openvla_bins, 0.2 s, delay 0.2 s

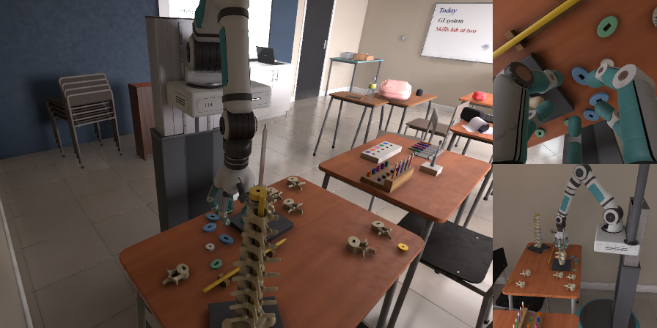R -35 132 778, -7 88 47, -74 -36 56, 53, tips 0 -35 146, 33 -10 146, 20 28 146, -20 28 146, -33 -11 146. Base. Camera 574, 5 -90 -44

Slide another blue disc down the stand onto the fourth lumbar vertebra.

125 138 135 127 131 128 94 128 128 128 128 128 128 128 128 128 128 128 128 128 128 128 128 128 128
